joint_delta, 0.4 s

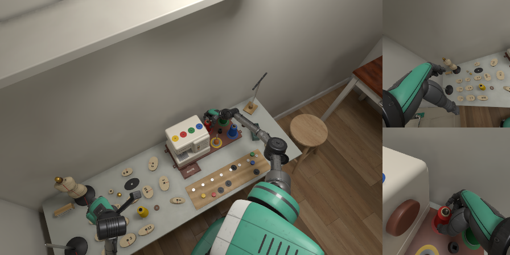R joints 43 62 -45 57 96 -38 3, 577 -514 114, 14 39 -91, 94 -35 -1, 36, tips 15 11 124, 15 82 125, 6 43 73, -10 40 64, -22 40 57. L joints 111 42 -50 94 75 -116 42, 463 206 617, 0 0 -100, -100 0 0, 96, tips 15 12 123, 21 -106 124, 4 -106 125, -13 -107 122, -28 -104 102. Torso joints 296. Base. Camera 122 141 1507, 32 -35 -88, -78 -63 -4

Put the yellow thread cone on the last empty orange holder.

R519561489548520471523499t501499500i500500500m500500501r500500502l500500501 L499501500501500500500500 B500500500
